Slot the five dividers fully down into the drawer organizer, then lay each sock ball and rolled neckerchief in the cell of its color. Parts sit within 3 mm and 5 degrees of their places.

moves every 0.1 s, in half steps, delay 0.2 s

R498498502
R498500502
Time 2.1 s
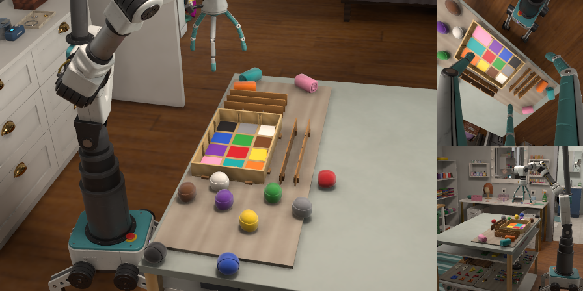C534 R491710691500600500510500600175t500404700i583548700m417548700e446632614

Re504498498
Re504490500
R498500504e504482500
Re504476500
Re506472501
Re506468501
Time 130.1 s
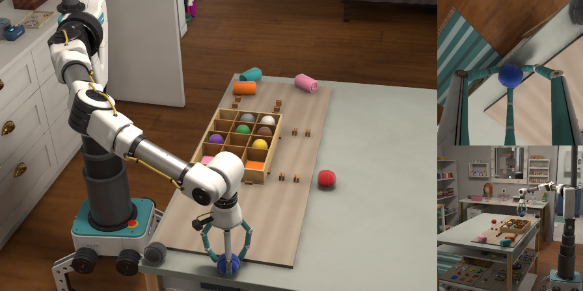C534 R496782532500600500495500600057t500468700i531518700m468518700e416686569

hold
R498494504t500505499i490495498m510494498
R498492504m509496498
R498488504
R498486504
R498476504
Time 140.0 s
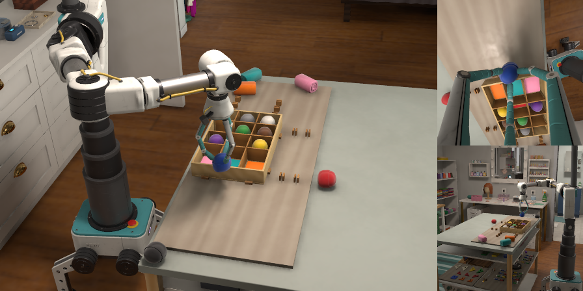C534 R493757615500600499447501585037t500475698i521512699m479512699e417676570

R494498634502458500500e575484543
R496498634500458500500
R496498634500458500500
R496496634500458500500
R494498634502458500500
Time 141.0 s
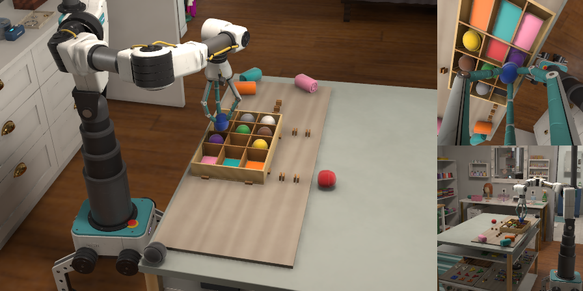C534 R492757675500600500406500534036t500475698i521512699m479512699e453670595

R498510524
R497502508502498498500i487493496
R498498502502500498500
hold
hold
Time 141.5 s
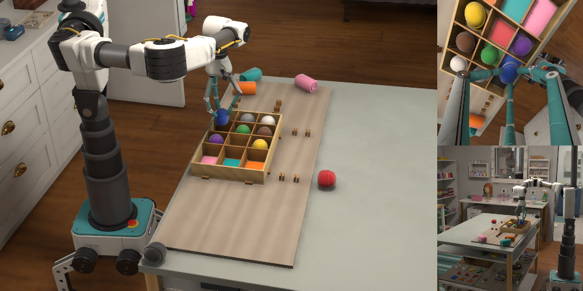C534 R492759684500600499403500524036t500475698i521512699m479512699e460671603

R498514504
R496532504
R496550502500498500500
R496560502
R496558502
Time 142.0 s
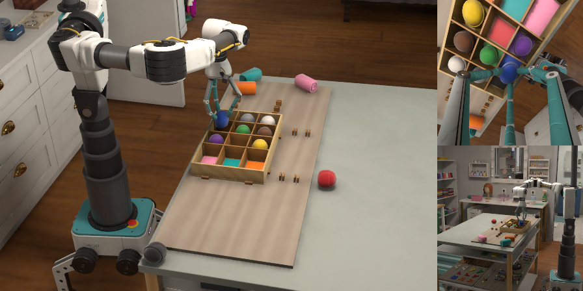C534 R492763684500600500403500524036t500475698i521512699m479512699e460672603

R496550502
R496532502
hold
hold
hold
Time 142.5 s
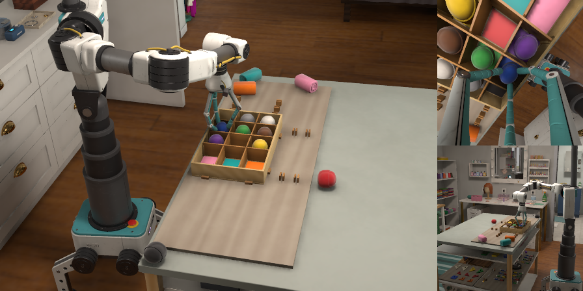C534 R491773684500600500403500523036t500475698i521512699m479512699e462678604

hold
Rt500504499i494496498m506496498
Rt500501500i500500501m500500501
Rt500499500i501501500m499501500
Rt500498500i501501500m499501500
Rt500498500i501501499m499501499
Rt500498500i502501500m498501500
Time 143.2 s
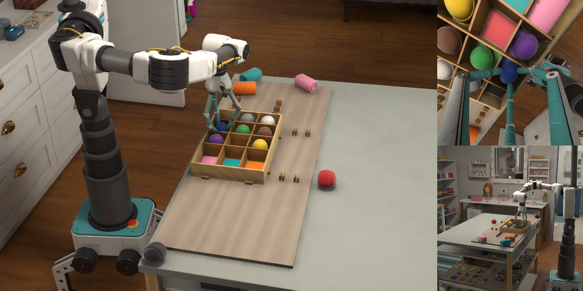C534 R491774684500600500403500523039t500474699i522513700m478513700e462678604

hold
hold
R498488502
R498468502
R498450502i501500500
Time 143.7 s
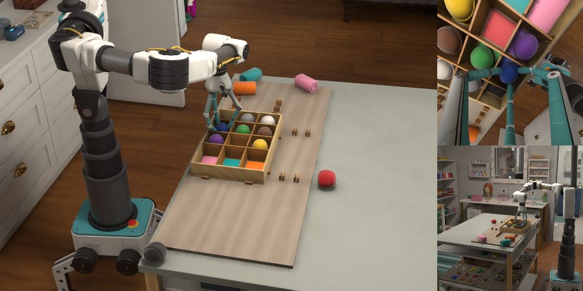C534 R491774684500600500403500523043t500471699i523514699m476514699e462678604

R498440502i502501500m499501500e492466497
R498450502m498501500e494470499
R500468502t500499501e496482500
Ri501501500e496498496
hold
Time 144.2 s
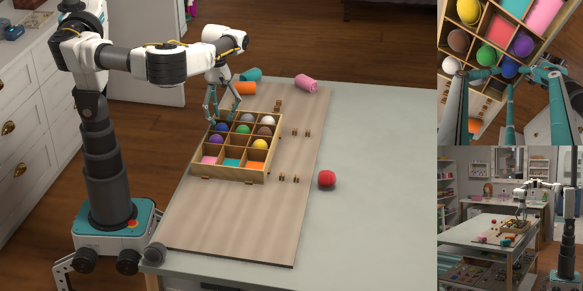C534 R491766684500600500403500523045t500471699i525514699m475515699e460673603

R498498502t500499500
hold
hold
R496498500m499500500
R491498483500506500500t500494500i505503500m494503500
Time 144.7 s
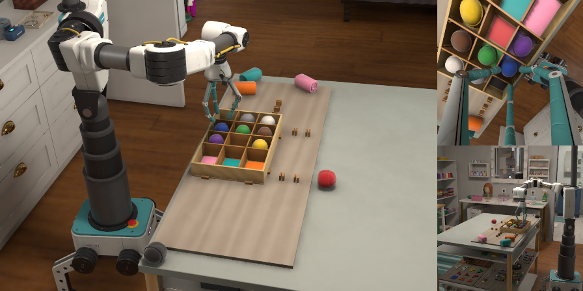C534 R491763684500600500403500523049t500469700i526515699m474515699e460672603

R485498461500514500500t500488500i510506500m489506500
R474498426500528500500t500488500i511506500m489506500
R465498395500538500500
R459498376498546500500
R457498370498548500500e388510402
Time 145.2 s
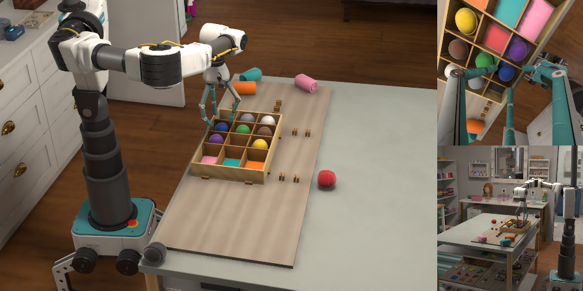C534 R490763678500600500405500530069t500458700i535520699m464521699e456673598

R457496370498548500500e383508412
R457496372500548502500
R457496372500548502500
R457498372500548502500
R457500370498548500500
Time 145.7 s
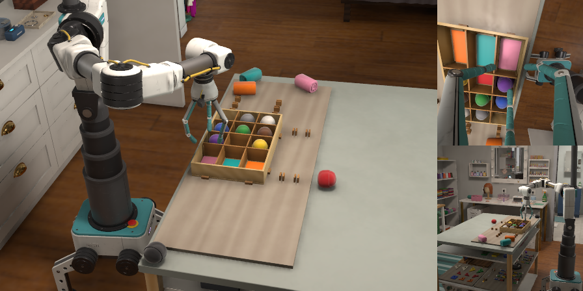C534 R482763653501600500419500558075t500456700i538522699m462522699e432675577

R457498370498548500500
R457498370498548500500
R457498370498548502500
R457498370498550502500
R457498370498550500500
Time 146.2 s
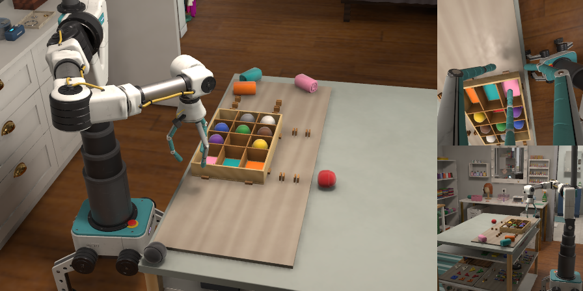C534 R472763622500600501447500585075t500456700i538522699m462522699e403682566

R457498370498548500500
R457498370500548500500
R457496370500548500500
R457498370498548500500
R457496370498548502500
